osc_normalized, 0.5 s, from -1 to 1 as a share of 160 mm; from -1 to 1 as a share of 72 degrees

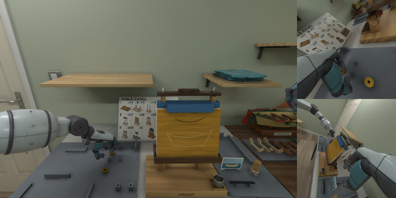R 645 -511 1207, 12 17 -98, 55 81 21, 34, tips 21 31 153, 33 85 154, 9 86 154. L 837 225 850, 0 0 -100, -71 71 0, 17, tips 24 -32 133, 26 -85 135, 9 -54 92. Base. Head 0 20. Camera 242 0 1387, 94 0 -34, 0 -100 0

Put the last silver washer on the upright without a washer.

[0.000, 0.000, 0.000, 0.000, 0.000, 0.000, 0.43, 0.000, 0.000, 0.000, 0.000, 0.000, 0.000, 0.000, 0.000, 0.000, -0.010, -0.025, -0.154, 0.001, 0.003, 0.004, 0.71, 0.000, 0.000, 0.000, 0.000, 0.000, 0.000, 0.000, 0.000, 0.000, 0.000, 0.000, 0.000, 0.000, 0.000]
